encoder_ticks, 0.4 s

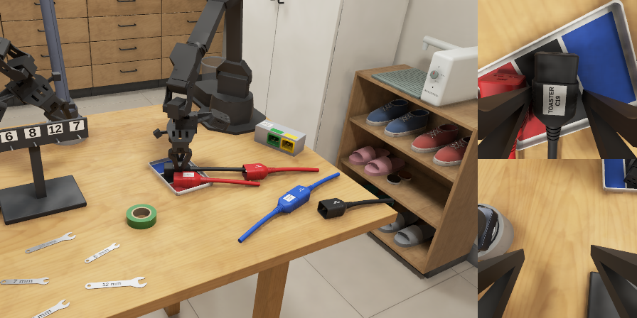R joints 71 2 112 25 39 134, 151 -37 130, -10 53 -84, 98 20 0, 60. L joints 51 12 115 -2 53 118, 293 193 28, 4 1 -100, -91 41 -3, 45. Camera 1174 -227 619, -72 48 -50, 51 86 8
2855,2072,3326,2335,2497,3569,60,2629,2179,3356,2020,2648,3391,45

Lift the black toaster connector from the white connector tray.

2855,2072,3326,2335,2497,3569,60,2629,2179,3357,2019,2646,3392,30
